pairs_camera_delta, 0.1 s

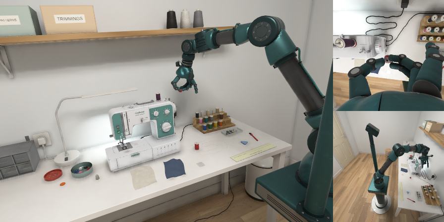R 82 -122 1128, -17 83 53, 90 -10 43, 8, tips 0 -18 130, 35 87 140, 12 8 130, -12 10 130, -35 88 140. Camera 598, -7 -94 -32

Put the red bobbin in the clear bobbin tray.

position x=+50 y=+19 z=+19 rotation rx=+4.8 ry=-1.1 rz=+2.9 grip=-8 thumb thumb_x=+0 thumb_y=+3 thumb_z=-1 index index_x=+0 index_y=+0 index_z=+1 middle middle_x=+0 middle_y=-1 middle_z=-1 ring ring_x=+0 ring_y=-4 ring_z=-2 little little_x=+0 little_y=+0 little_z=+0
